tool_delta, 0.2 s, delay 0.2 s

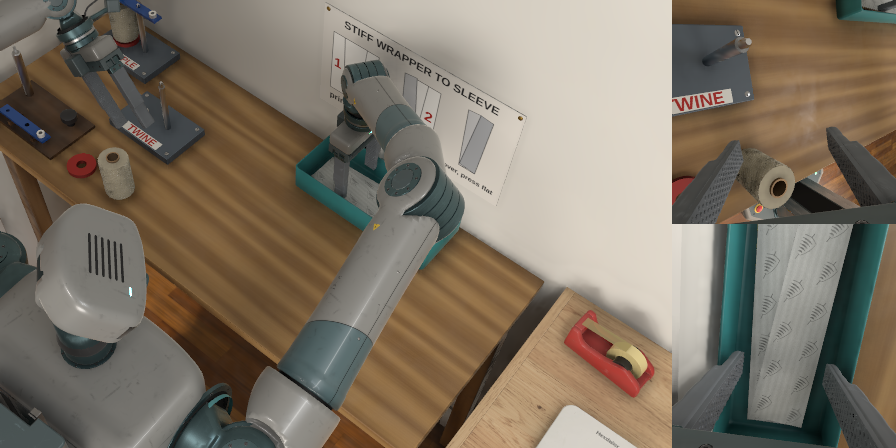R 110 1288 1054, 1 100 1, -63 2 -77, 85. L -320 1200 1100, 46 82 -35, 65 -58 -50, 90. Base. Camera 1340, 4 81 59, 100 -5 0

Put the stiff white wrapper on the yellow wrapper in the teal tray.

R500516411 L500500500500500500500 B500500500
